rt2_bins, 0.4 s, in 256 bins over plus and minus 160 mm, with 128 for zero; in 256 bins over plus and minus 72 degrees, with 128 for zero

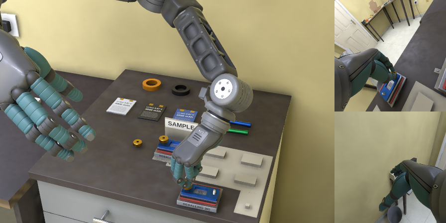R 571 -59 1243, 46 52 -72, 81 -58 10, 96, tips 15 -12 123, 21 106 124, 4 106 125, -13 107 122. L 476 297 854, -1 0 -100, 20 98 0, 3, tips 21 -38 124, 24 -59 125, 6 -54 123, -10 -43 56. Base. Camera 966 -362 1547, -54 65 -53, 77 64 -1

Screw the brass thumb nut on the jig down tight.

0 128 128 128 128 128 128 0 128 128 128 128 128 128 128 128 128 128 128 128 128 127 128 127 128 70 255 128 126 127 128 129 128 128 129 128 128 128 128 128 128 128
